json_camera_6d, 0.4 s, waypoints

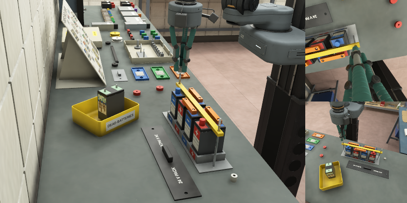R 89 -110 1103, -4 89 45, -71 -34 62, 14. Camera 561, 4 -89 -45
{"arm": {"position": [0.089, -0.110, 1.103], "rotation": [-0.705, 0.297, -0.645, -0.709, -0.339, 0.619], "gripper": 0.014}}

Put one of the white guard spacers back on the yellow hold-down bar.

{"arm": {"position": [0.090, -0.108, 1.105], "rotation": [-0.704, 0.296, -0.645, -0.709, -0.339, 0.618], "gripper": 0.009}}
